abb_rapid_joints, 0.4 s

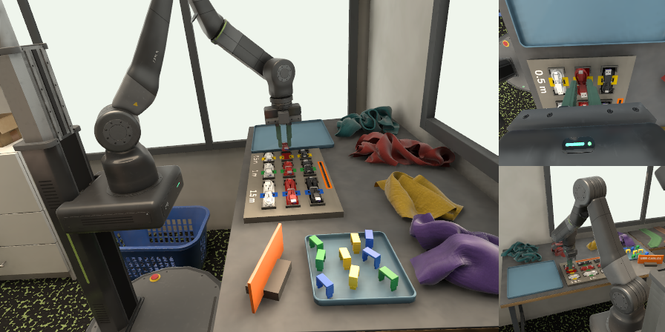R joints -23 40 91 0 48 -70, 526 128 62, 0 0 -100, 100 5 0, 18. Torso joints 422. Base. Camera 510 -841 433, -10 90 -41, 99 6 -11
MoveAbsJ [-23.2,40.4,91.1,-0.1,48.4,-69.9], vmax, fine, tool0;
g_MoveTo 17.9;
Set_torso [421.9];
Set_base [0.0,0.0,0.0];

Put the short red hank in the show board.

MoveAbsJ [-21.9,40.7,91.2,-0.1,48.1,-68.7], vmax, fine, tool0;
g_MoveTo 0.0;
Set_base [-0.1,0.0,0.0];
